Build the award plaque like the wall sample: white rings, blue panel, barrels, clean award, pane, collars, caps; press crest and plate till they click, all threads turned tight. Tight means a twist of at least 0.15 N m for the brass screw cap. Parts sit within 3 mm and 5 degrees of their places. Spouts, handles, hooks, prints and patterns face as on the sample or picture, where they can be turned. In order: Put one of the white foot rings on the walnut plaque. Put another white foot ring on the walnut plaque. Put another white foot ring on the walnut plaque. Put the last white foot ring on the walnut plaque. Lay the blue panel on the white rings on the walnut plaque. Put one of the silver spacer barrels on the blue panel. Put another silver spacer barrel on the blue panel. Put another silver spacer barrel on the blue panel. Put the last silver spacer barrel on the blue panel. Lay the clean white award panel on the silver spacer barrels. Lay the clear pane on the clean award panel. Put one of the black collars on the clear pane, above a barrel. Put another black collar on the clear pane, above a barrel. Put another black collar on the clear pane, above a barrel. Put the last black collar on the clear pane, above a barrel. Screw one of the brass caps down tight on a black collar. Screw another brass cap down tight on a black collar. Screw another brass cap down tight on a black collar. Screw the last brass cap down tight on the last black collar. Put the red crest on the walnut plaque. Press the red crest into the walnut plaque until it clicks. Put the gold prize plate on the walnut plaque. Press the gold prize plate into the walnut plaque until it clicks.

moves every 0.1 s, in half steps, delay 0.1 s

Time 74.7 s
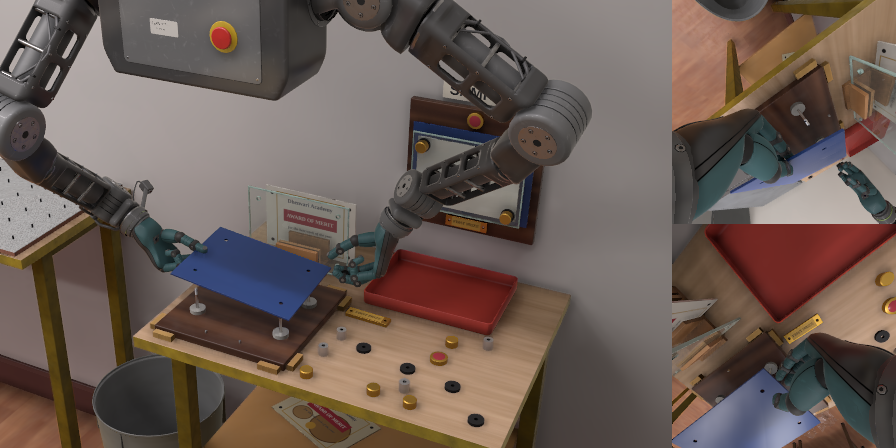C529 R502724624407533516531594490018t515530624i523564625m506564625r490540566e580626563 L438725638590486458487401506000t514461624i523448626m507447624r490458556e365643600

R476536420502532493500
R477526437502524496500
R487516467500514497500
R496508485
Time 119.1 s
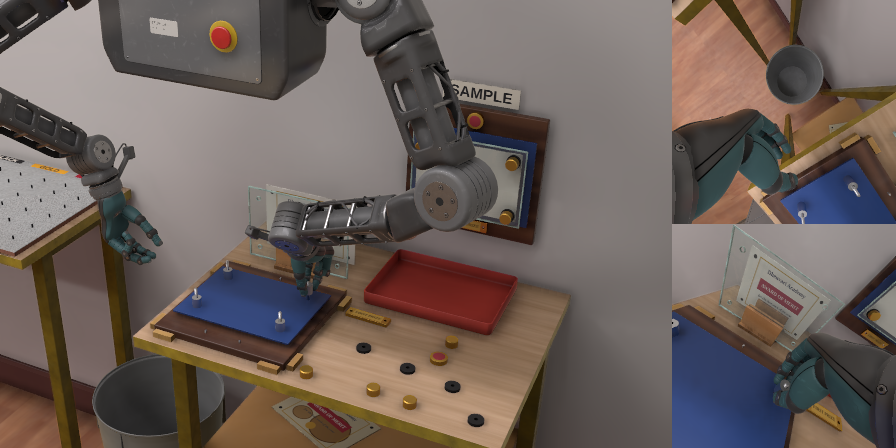C529 R488740629496600504543498590010t515533624i524556625m506560625r490543555e546652556 L410730651579550463545413479030t515476625i524431625m506430626r490460566e335623616

hold
hold
hold
hold
Rt501504499i499498499m500498500
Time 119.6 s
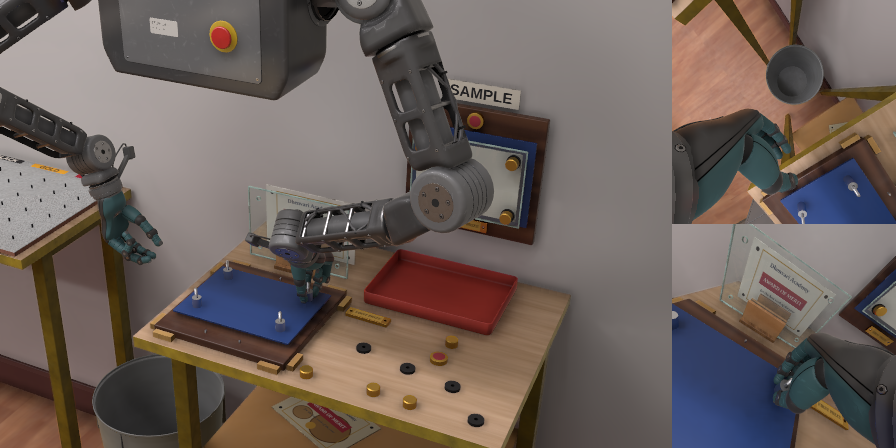C529 R488743629496600504543498590010t515533624i524556625m506560625r490543555e545652557 L410730651579550463545413479030t515476625i524431625m506430626r490460566e335623616

Rt500499500i500499500m500499500
Rt500498500i500502500m500502500
Rt500496500i500504500m500504500
Rt500494500i501510500m500507500r500499503
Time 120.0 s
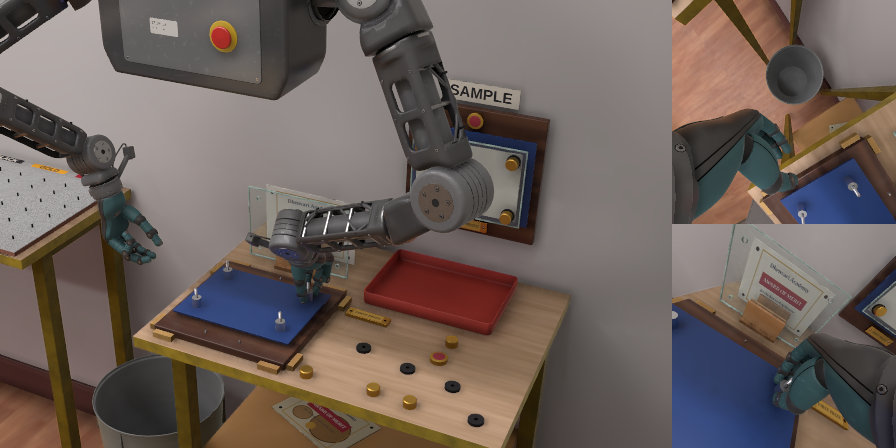C529 R488743629496600504543498590013t515531624i524557625m506561625r490543555e545652557 L410730651579550463545413479030t515476625i524431625m506430626r490460566e335623616

Ri500509500r500498506
Rm500502500r500497507
Ri499501500r500499506
Rr500500504
